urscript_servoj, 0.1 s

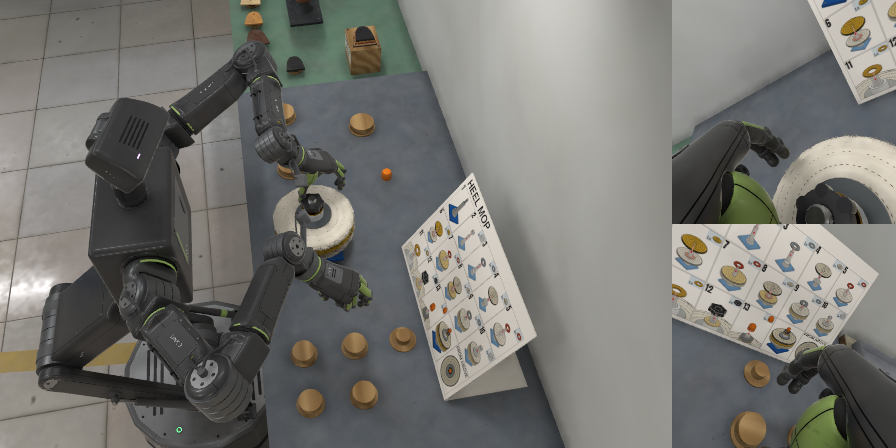R joints 131 57 -113 128 -104 82 -94, 432 -227 976, 3 1 -100, 96 -27 3, 62, tips 15 8 124, 24 85 125, 6 85 125, -10 41 66, -21 39 59. L joints 110 29 -89 119 75 -101 103, 431 80 975, 0 0 -100, -95 -30 0, 86, tips 16 11 123, 23 -90 126, 6 -89 126, -10 -40 66, -21 -39 59. Torso joints 299. Base. Camera 336 -920 2182, 7 59 -80, 99 -15 -2
servoj([2.2786, 0.9965, -1.9640, 2.2340, -1.8168, 1.4262, -1.6383]) # right
rq_move(90) # right
set_thumb([0.015, 0.008, 0.124]) # right
set_index([0.024, 0.085, 0.125]) # right
set_middle([0.006, 0.085, 0.125]) # right
set_ring([-0.010, 0.041, 0.066]) # right
set_little([-0.021, 0.039, 0.059]) # right
servoj([1.9213, 0.5078, -1.5499, 2.0683, 1.3070, -1.7690, 1.8024]) # left
rq_move(28) # left
set_thumb([0.016, 0.011, 0.123]) # left
set_index([0.023, -0.090, 0.126]) # left
set_middle([0.006, -0.089, 0.126]) # left
set_ring([-0.010, -0.040, 0.066]) # left
set_little([-0.021, -0.039, 0.059]) # left
set_torso([0.299])
set_base([0.000, 0.000, 0.0000])

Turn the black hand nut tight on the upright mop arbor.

servoj([2.2764, 1.0023, -1.9664, 2.2358, -1.8211, 1.4231, -1.6404]) # right
set_index([0.024, 0.086, 0.125]) # right
servoj([1.9336, 0.4501, -1.5955, 1.9567, 1.3017, -1.7620, 1.8238]) # left
rq_move(63) # left
set_thumb([0.012, -0.004, 0.124]) # left
set_middle([0.006, -0.090, 0.126]) # left
set_little([-0.021, -0.040, 0.059]) # left
set_base([0.000, 0.000, 0.0006])
